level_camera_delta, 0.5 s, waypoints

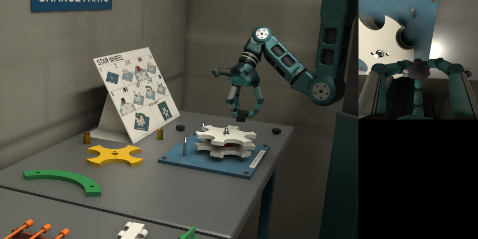R 217 364 1467, 0 100 1, 73 -1 68, 44, tips 0 -29 151, 26 15 151, -27 16 152. Base. Camera 485, 1 26 97, 100 -5 0

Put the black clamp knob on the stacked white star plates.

R450487417499467501485t500532483i462478475m539478474 B500500500
